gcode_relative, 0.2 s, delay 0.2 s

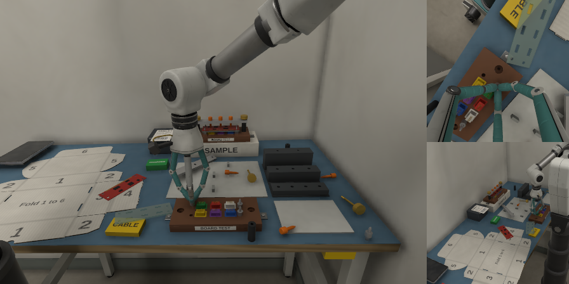R 290 -312 46, 0 0 -100, 98 19 0, 0, tips 0 -8 198, 6 3 199, -5 3 199. Base. Camera -218 -435 435, 91 11 -41, 10 -99 -4

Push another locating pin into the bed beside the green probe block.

G91 G1 X0.4 Y0.5 Z-5.7 A0.0 B0.0 C0.0 S6.4
